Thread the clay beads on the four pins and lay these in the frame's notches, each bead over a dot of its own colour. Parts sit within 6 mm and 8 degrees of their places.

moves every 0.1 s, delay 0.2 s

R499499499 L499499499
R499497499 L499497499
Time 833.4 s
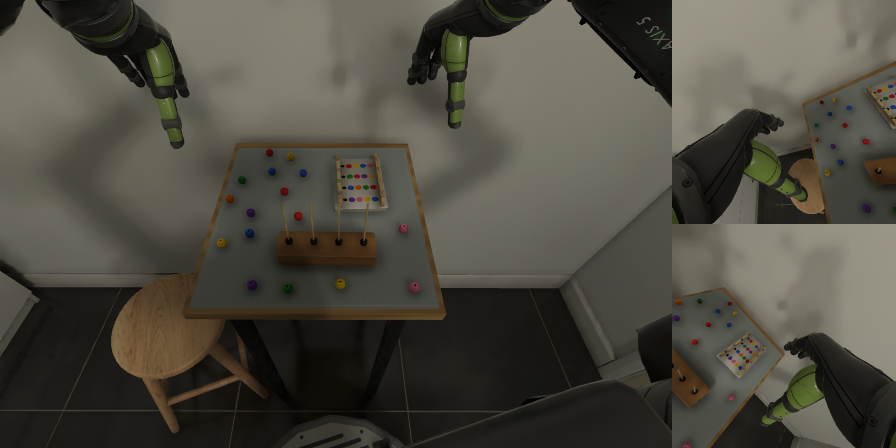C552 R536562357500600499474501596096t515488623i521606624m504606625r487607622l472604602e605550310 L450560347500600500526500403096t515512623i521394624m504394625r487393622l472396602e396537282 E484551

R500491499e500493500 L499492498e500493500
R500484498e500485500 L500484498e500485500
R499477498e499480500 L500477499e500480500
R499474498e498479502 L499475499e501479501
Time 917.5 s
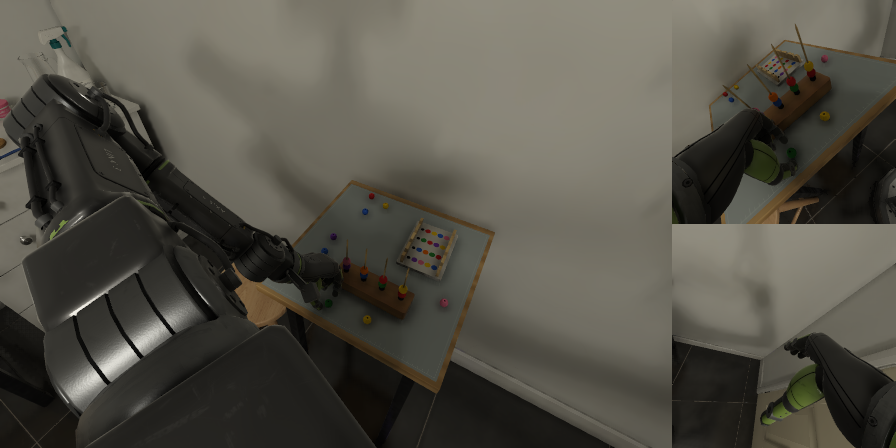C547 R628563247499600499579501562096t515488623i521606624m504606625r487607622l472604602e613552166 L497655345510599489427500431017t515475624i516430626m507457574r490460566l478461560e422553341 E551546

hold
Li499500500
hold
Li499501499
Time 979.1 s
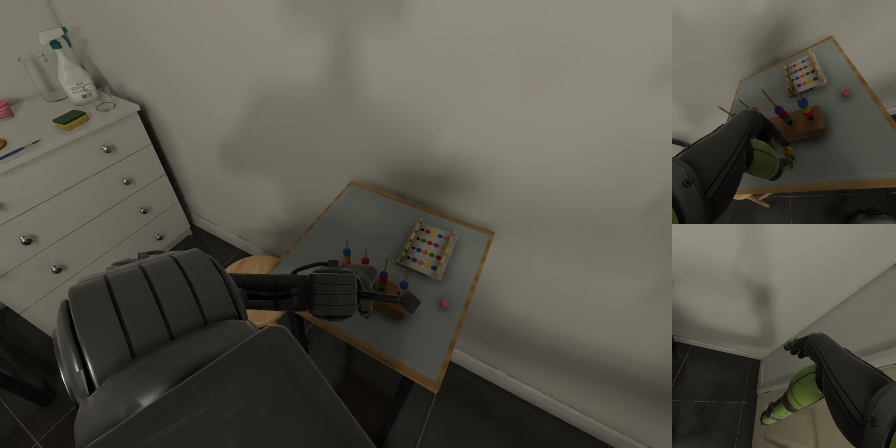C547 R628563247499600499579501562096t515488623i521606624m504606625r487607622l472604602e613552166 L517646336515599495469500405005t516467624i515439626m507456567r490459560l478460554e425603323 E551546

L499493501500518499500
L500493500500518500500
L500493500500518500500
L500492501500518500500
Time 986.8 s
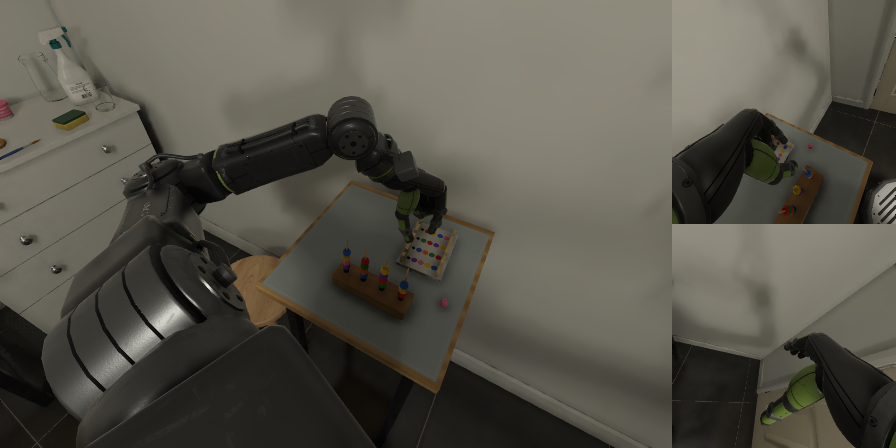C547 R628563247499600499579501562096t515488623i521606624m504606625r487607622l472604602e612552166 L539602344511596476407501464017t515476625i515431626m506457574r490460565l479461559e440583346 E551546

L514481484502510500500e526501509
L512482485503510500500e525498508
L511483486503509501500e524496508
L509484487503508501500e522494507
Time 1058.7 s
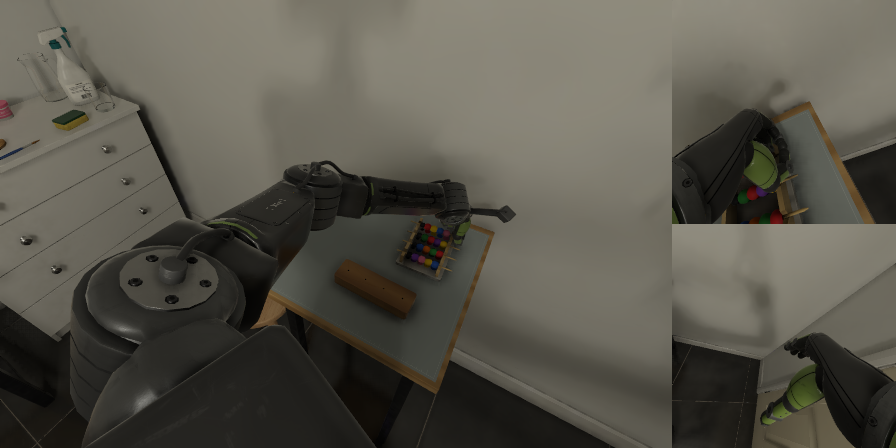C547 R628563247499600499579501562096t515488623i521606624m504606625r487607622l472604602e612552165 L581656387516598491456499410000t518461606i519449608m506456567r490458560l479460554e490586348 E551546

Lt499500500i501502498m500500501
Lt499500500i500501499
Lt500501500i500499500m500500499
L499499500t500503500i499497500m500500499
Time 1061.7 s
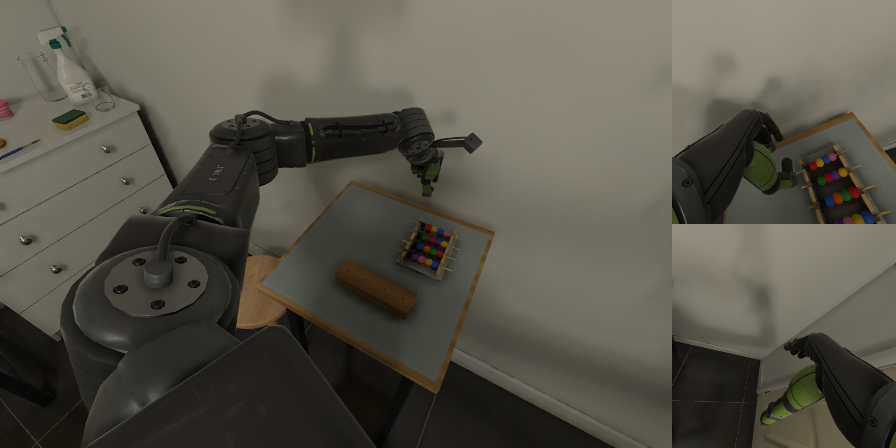C547 R628563247499600499579501562096t515488623i521606624m504606625r487607622l472604602e612552165 L558624401517598491456499410017t517475607i517431607m506456574r490460566l479461560e466571356 E551546

hold
L499500499t500495500i500505500
L498507499501501501500
L496515499502502502500i500505500
L493524499504502502500e499505499
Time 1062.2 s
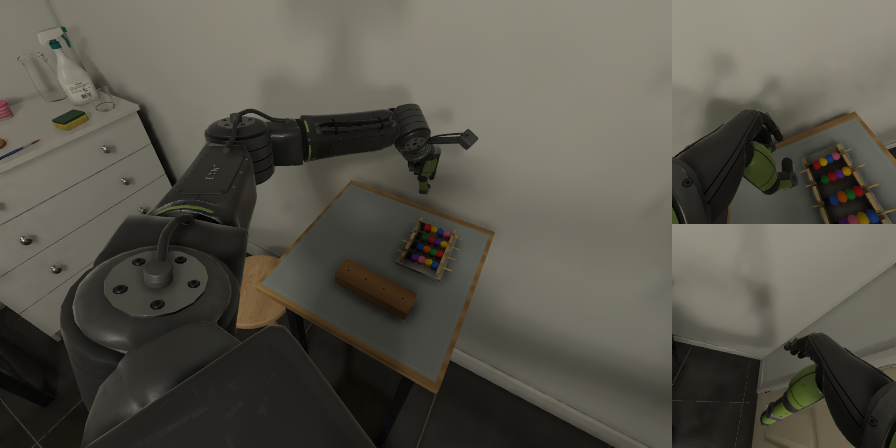C547 R628563247499600499579501562096t515488623i521606624m504606625r487607622l472604602e612552165 L557624401516598491456499410016t517474607i517432608m506456574r490460566l479461560e465570356 E551546

L492531500506503503500t500499500i500501500
L492535500507504504500t500502499i500501499
L493534499506504503500t501499499i501504499m500500498r500500498l500499498
L495527499505503502500t500500499i500501500m500500501r500499500l500499500
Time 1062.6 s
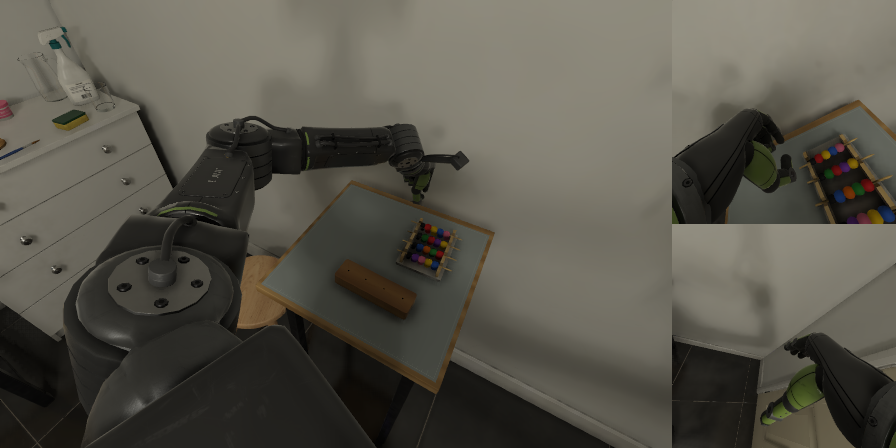C547 R628563247499600499579501562096t515488623i521606624m504606625r487607622l472604602e612552165 L554636402512599497452503412009t517470607i518436608m506456574r490460566l479461560e465575355 E551546

L497519499503501501500t500497499i500502499m500500499r500500499l500500499
L499509498502501501500t500499501i500498501m500500501r500500501l500500501
Li500499501m500500501
hold
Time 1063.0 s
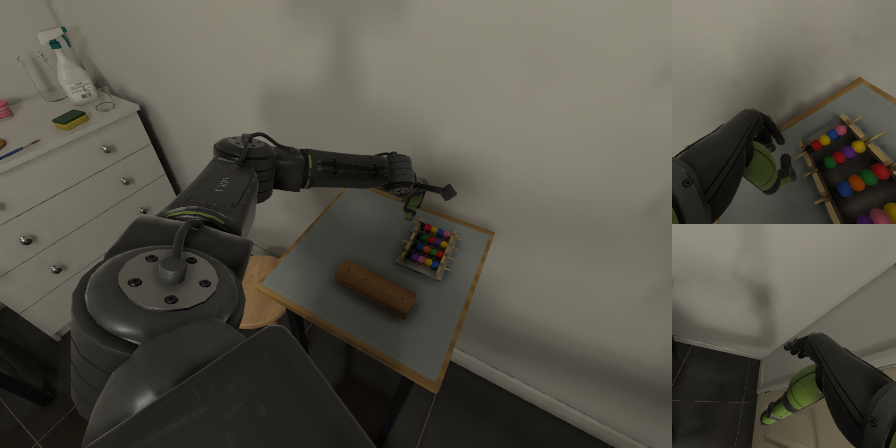C547 R628563247499600499579501562096t515488623i521606624m504606625r487607622l472604602e612552165 L552647402509600503449507414008t518470605i518438607m506456574r490459565l479461559e466578354 E551546

hold
L500507498500499500500
L499515497
L499515497
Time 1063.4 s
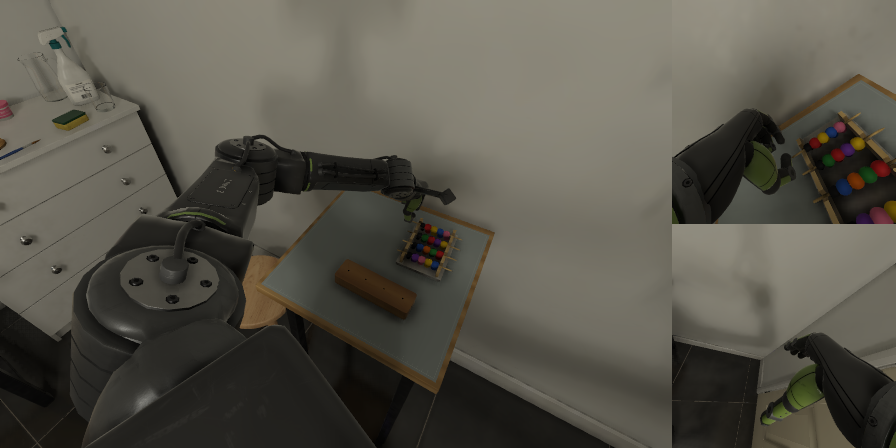C547 R628563247499600499579501562096t515488623i521606624m504606625r487607622l472604602e612552165 L552649402508600504449507414007t518469607i518437608m506456574r490460566l479461560e466579354 E551546

L500510498
L500505498
L499501499
hold
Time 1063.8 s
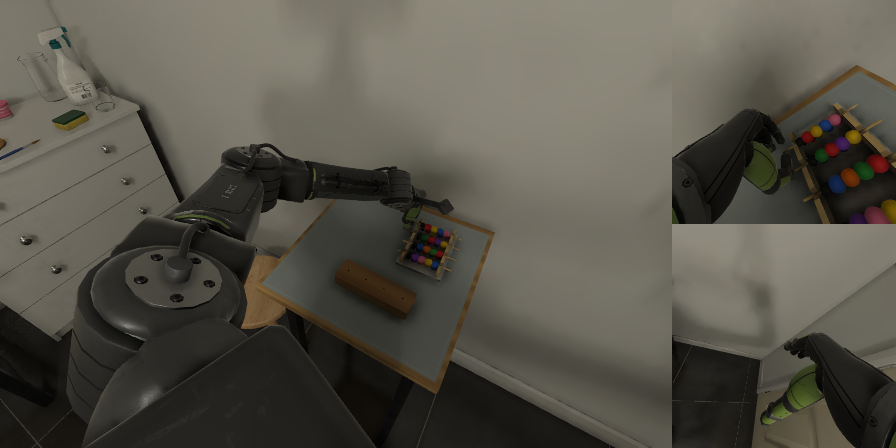C547 R628563247499600499579501562096t515488623i521606624m504606625r487607622l472604602e612552165 L552654401508600504449507414007t518469607i518437608m506456574r490460566l479461560e467581353 E551546

hold
Lt500495500i500505500
hold
Li501505500
Li501505500
Lt500499500i501505500
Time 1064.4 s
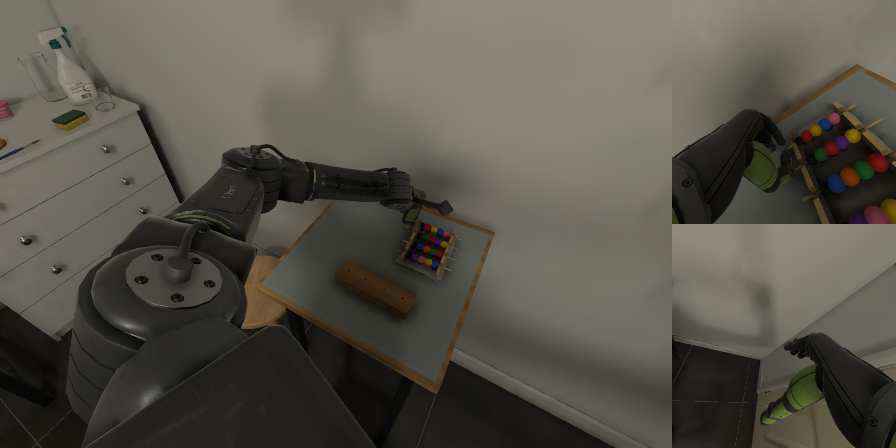C547 R628563247499600499579501562096t515488623i521606624m504606625r487607622l472604602e612552165 L552655401508600504449507414001t518465607i518441608m506456574r490460566l479461560e467582353 E551546

Lt500499500i500505500
Lt500498500i500504500
Lt500497500
Lt500496499i500502499
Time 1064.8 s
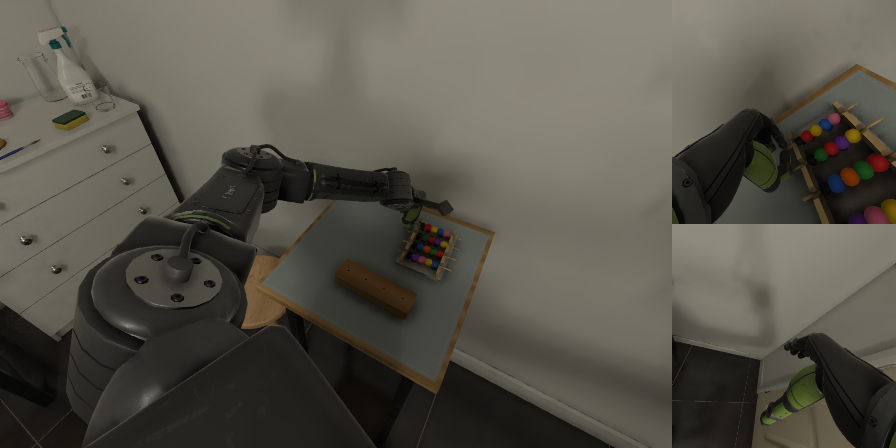C547 R628563247499600499579501562096t515488623i521606624m504606625r487607622l472604602e612552165 L552654401508600504449507414000t518463607i519447608m506456574r490460566l479461560e467582353 E551546

Lt500499499i501502499
Lt500497498i501505497m500500498r500500499l500500499
Lt500496497m500500497r500500497l501500497
Lm500500497
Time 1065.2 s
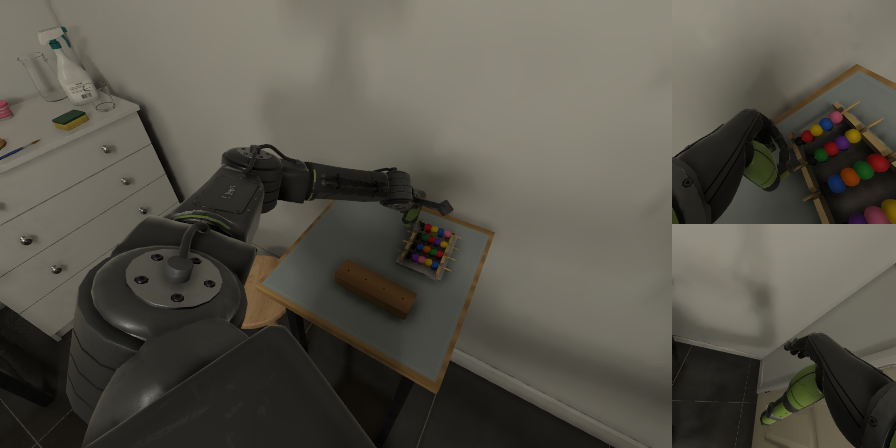C547 R628563247499600499579501562096t515488623i521606624m504606625r487607622l472604602e612552165 L552654401508600504449507414000t518461607i519448609m506456574r490460566l479461560e467582353 E551546

Li501505497m500500497r500500497l501500497
Lm500500497r500500497l500500498
Lm500500497l500500498
Lm500500497r500500497l500499498
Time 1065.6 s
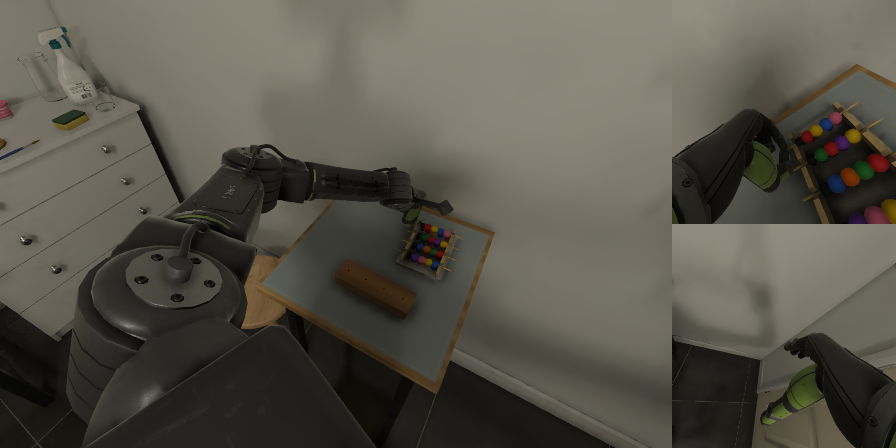C547 R628563247499600499579501562096t515488623i521606624m504606625r487607622l472604602e612552165 L552654401508600504449507414000t517462606i519449608m507456570r490460562l479461556e467582353 E551546

hold
Lm500500497r500499497l500499498
hold
L500498499m500500497r500499498l500499498
L500496499
L501495499
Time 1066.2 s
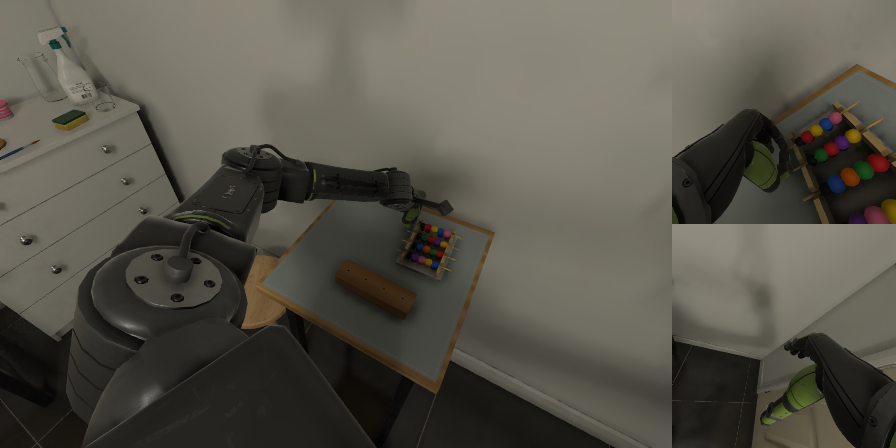C547 R628563247499600499579501562096t515488623i521606624m504606625r487607622l472604602e612552165 L552654401508600504449507414000t518462606i519449608m507456565r490459558l479459553e467582353 E551546

L501496501500502499500m500499499r499499499l500499499
L502499503499504498500
L502500504498504498500
L502501503499504497500
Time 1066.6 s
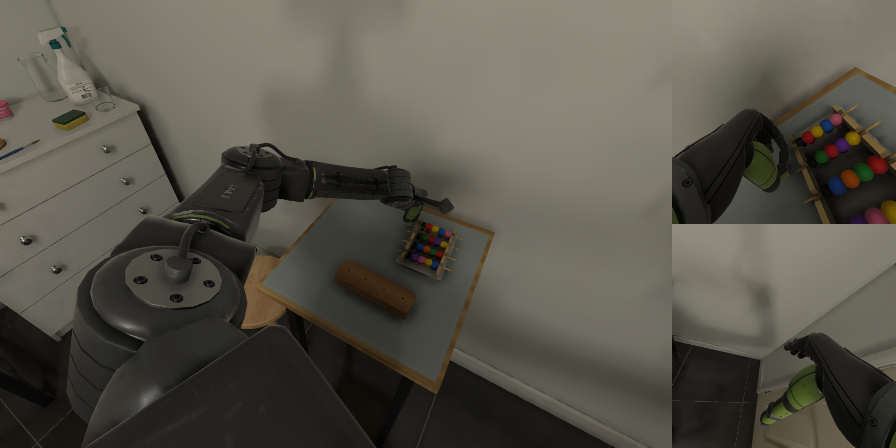C547 R628563247499600499579501562096t515488623i521606624m504606625r487607622l472604602e612552165 L553653402510600503447507416000t517462606i519449608m507455563r490458556l478458551e467581353 E551546

L501503502499504497500
L499505500499503498500
L499503499
hold
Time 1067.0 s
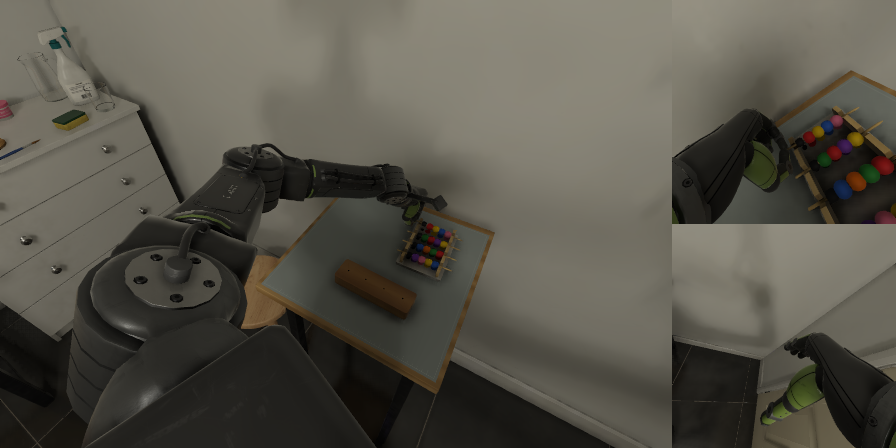C547 R628563247499600499579501562096t515488623i521606624m504606625r487607622l472604602e612552165 L554655403513599500443508418000t518462606i519449608m507455563r490458556l478458551e468582353 E551546

hold
Lt501496499i501504498r500499500
L499500499t500499499i500501499
Lt500501500i500499500r500501500
Lt500504500i500497500r500501500
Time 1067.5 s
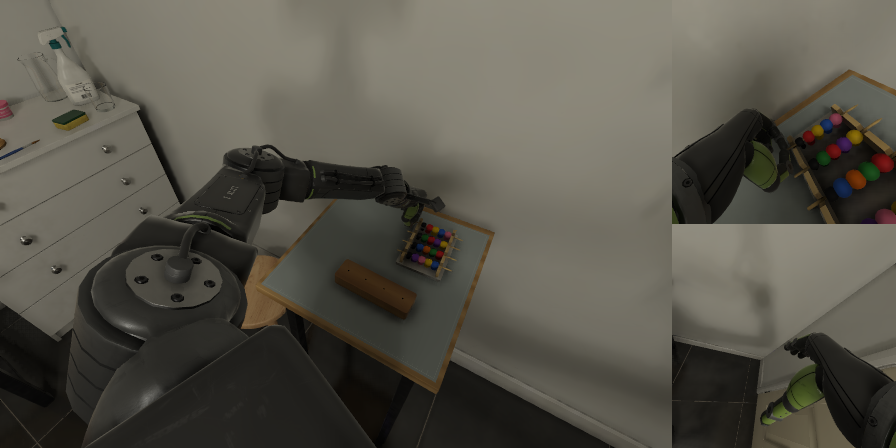C547 R628563247499600499579501562096t515488623i521606624m504606625r487607622l472604602e612552165 L554656403513599500442508419000t518462607i519449608m507455563r490458556l478458551e468582353 E551546

L500498499t500506500i499494500
L500497499t499514501i498483500m500501505r500500503l501502502
L500489499t500510501m500502507r500501504l501503504
L499479500t500507501m500502507r500501508l500501504e496488504
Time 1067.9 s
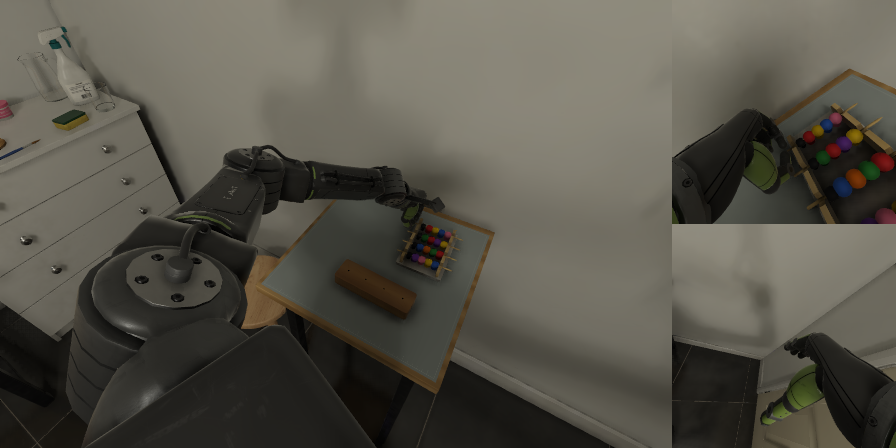C547 R628563247499600499579501562096t515488623i521606624m504606625r487607622l472604602e612552165 L554656403513599500442508419006t517469607i518441608m507456564r490459557l478458551e468582353 E551546

L497470500t500502499m500500506l500501503
L495464501
L489463505m499499503r500500502l500500502
L483466509l500500502
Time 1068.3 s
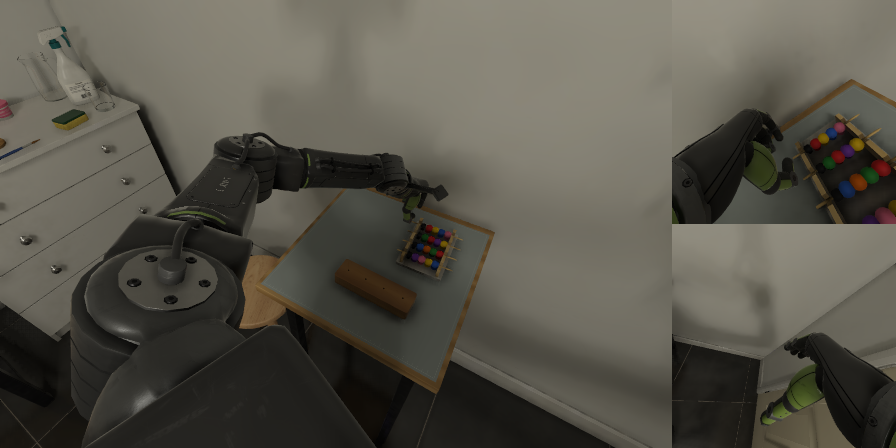C547 R628563247499600499579501562096t515488623i521606624m504606625r487607622l472604602e612552165 L553646403513599500442508419017t517476607i517431608m507457572r490460564l478460556e465578354 E551546

L475470513m500500501r500500501
L470474516l501500502
L466476518
L467477518
